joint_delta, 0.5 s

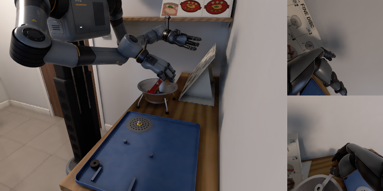R joints 47 47 -80 118 -1 -64 134, 534 26 198, 25 55 -80, 94 -35 5, 18, tips 17 30 123, 25 63 124, 6 66 125, -14 43 56. L joints -13 32 -14 131 9 -25 135, 552 179 354, 58 -79 17, -77 -48 42, 96, tips 17 13 122, 29 -106 123, 6 -107 125, -18 -107 121. Torso joints 821. Base. Camera 810 -637 467, -47 76 -45, 85 52 -1

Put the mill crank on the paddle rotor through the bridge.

R503474476528485471488485t501514496i500494498m500490496r500500500
